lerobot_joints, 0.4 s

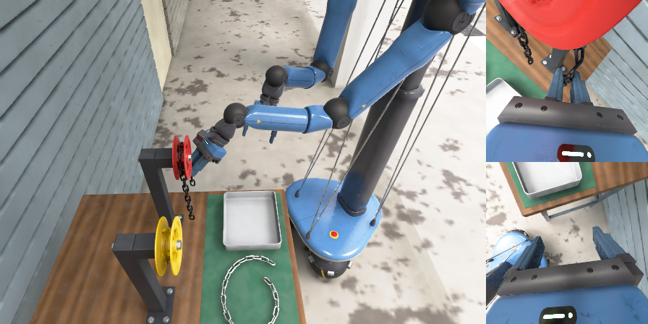R joints -26 5 110 3 -89 141, 495 4 180, 37 24 -89, 86 -44 24, 94. L joints -12 32 69 -16 -57 -146, 774 127 226, 72 9 -68, 27 -95 15, 18. Torso joints 777. Camera 842 795 930, -24 -65 -72, -94 34 0
{"right_j1.pos": -26.4, "right_j2.pos": 4.6, "right_j3.pos": 110.4, "right_j4.pos": 3.0, "right_j5.pos": -88.6, "right_j6.pos": 141.5, "right_grip.pos": 100, "left_j1.pos": -11.7, "left_j2.pos": 32.2, "left_j3.pos": 69.4, "left_j4.pos": -16.5, "left_j5.pos": -57.4, "left_j6.pos": -145.5, "left_grip.pos": 20, "t1.pos": 777.1}

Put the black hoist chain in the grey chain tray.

{"right_j1.pos": -26.4, "right_j2.pos": 4.6, "right_j3.pos": 110.3, "right_j4.pos": 3.0, "right_j5.pos": -88.6, "right_j6.pos": 141.5, "right_grip.pos": 100, "left_j1.pos": -14.2, "left_j2.pos": 36.1, "left_j3.pos": 78.9, "left_j4.pos": -14.7, "left_j5.pos": -73.5, "left_j6.pos": -151.9, "left_grip.pos": 0, "t1.pos": 777.2}
